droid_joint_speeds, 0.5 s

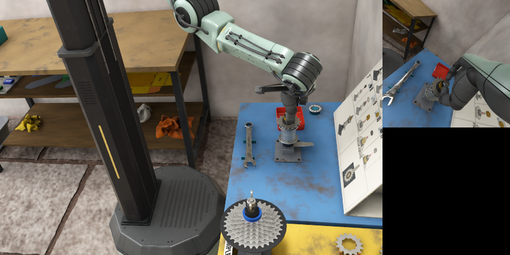R joints 39 39 45 32 -107 -124, 547 -257 963, -1 4 -100, 3 100 4, 11, tips 23 34 129, 24 74 130, 8 53 77, -13 51 68. Torso joints 839. Base. Camera 491 -1179 1679, -20 76 -62, 98 14 -14

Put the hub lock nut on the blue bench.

[0.15, -0.55, 0.92, 0.23, 0.50, 1.27, 0.90, 0.000, 0.006, -0.001, 0.000, 0.000, 0.002, 0.000, -0.001, 0.018, 0.000, -0.002, 0.016, 0.000, 0.000, 0.000, 0.000]
